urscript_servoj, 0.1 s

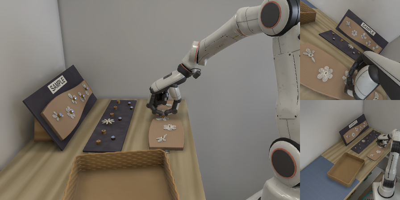R joints 103 13 106 28 61 -105, 64 -555 28, 2 -1 -100, 77 -64 2, 0, tips 24 51 155, 26 79 157, 9 64 89, -14 61 80, -31 59 72. Torso joints 321. Base. Camera 699 259 482, -54 -77 -35, -82 58 -1
servoj([1.8050, 0.2228, 1.8438, 0.4911, 1.0610, -1.8359])
rq_move(255)
set_thumb([0.024, 0.051, 0.155])
set_index([0.026, 0.079, 0.157])
set_middle([0.009, 0.064, 0.089])
set_ring([-0.014, 0.061, 0.080])
set_little([-0.031, 0.059, 0.072])
set_torso([0.321])
set_base([0.000, 0.000, 0.0000])

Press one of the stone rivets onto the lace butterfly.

servoj([1.8064, 0.2266, 1.8488, 0.4987, 1.0542, -1.8435])
rq_move(254)
set_thumb([0.025, 0.058, 0.152])
set_index([0.027, 0.073, 0.154])
set_ring([-0.015, 0.061, 0.080])
